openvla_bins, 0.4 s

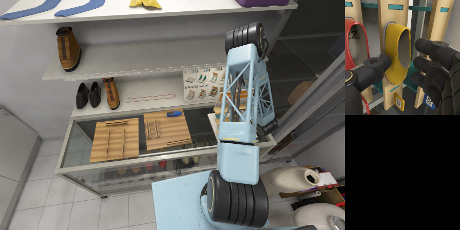R 452 26 1098, -11 -12 99, -12 -98 -13, 34, tips 0 -30 176, 30 27 178, 0 28 179, -30 27 178. Base. Head -12 53. Camera 1960, 0 -60 -80

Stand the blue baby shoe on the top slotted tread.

125 122 132 128 128 128 57 128 128 128 128 128 128 128 128 128 128 128 128 128 128 128 128 128
